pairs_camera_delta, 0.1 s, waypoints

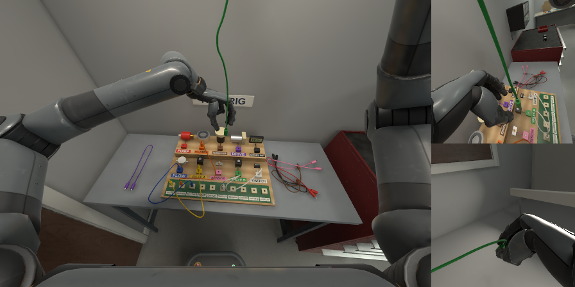R 25 -383 166, -53 -27 80, -62 -52 -58, 4, tips 16 35 123, 24 57 124, 6 54 125, -14 43 56. L 26 -69 499, 18 82 54, -81 44 -39, 37, tips 17 -20 124, 26 -73 125, 6 -74 125, -13 -40 67. Base. Head 0 49. Camera 643, 0 -66 -75

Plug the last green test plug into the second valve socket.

R: position x=-1 y=+1 z=+0 rotation rx=-0.4 ry=+0.3 rz=+0.0 grip=-4 thumb thumb_x=+2 thumb_y=+11 thumb_z=-3 index index_x=-1 index_y=-7 index_z=-3 middle middle_x=+0 middle_y=-4 middle_z=-2 ring ring_x=+0 ring_y=+0 ring_z=+0 | L: position x=-2 y=+0 z=-1 rotation rx=-0.2 ry=+0.9 rz=-0.1 grip=+1 thumb thumb_x=+0 thumb_y=+0 thumb_z=+0 index index_x=+0 index_y=+0 index_z=+0 middle middle_x=+0 middle_y=+0 middle_z=+0 ring ring_x=+0 ring_y=+0 ring_z=+0 | base forward=+0 left=+0 turn_left=+0.0 | head pan=-0.3 tilt=-0.2
